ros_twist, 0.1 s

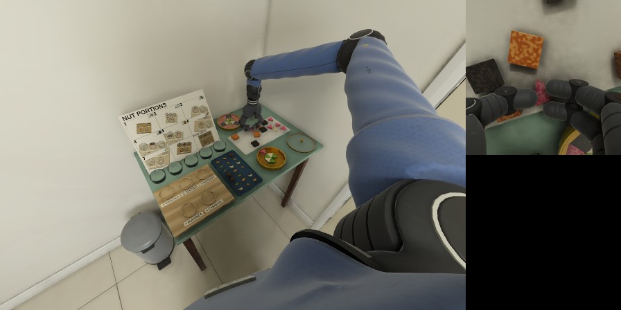R 841 -551 822, 0 0 -100, 27 96 0, 7, tips 0 -18 159, 15 12 161, -15 11 161. Base. Camera 127 -46 1537, 59 -32 -74, -47 -88 0

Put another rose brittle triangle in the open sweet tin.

twist: {linear: {x: -0.017, y: 0.005, z: 0.052}, angular: {x: 0.00, y: 0.00, z: 0.00}}
gripper: {position: 0.000}
thumb: {thumb_x: 0.000, thumb_y: 0.020, thumb_z: -0.012}
index: {index_x: 0.000, index_y: -0.020, index_z: -0.015}
middle: {middle_x: 0.000, middle_y: -0.017, middle_z: -0.010}
cmd_vel: {linear: {x: 0.000, y: 0.000}, angular: {z: 0.00}}
